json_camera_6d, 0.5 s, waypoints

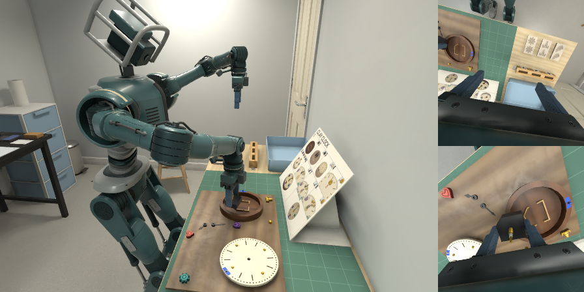R 49 190 906, 1 93 38, 42 -35 84, 53. L 85 -197 1141, 0 92 39, 13 -38 91, 110. Base. Camera 1420, -1 -92 -39
{"right": {"position": [0.049, 0.190, 0.906], "rotation": [-0.910, -0.151, 0.387, 0.415, -0.347, 0.841], "gripper": 0.053}, "left": {"position": [0.085, -0.197, 1.141], "rotation": [-0.991, -0.047, 0.126, 0.134, -0.382, 0.914], "gripper": 0.110}, "base": [0.000, 0.000, 0.000]}

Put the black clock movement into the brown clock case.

{"right": {"position": [0.088, 0.193, 0.965], "rotation": [-0.984, -0.058, 0.166, 0.176, -0.376, 0.910], "gripper": 0.043}, "left": {"position": [0.085, -0.197, 1.141], "rotation": [-0.991, -0.047, 0.126, 0.134, -0.382, 0.914], "gripper": 0.110}, "base": [0.000, 0.000, 0.000]}
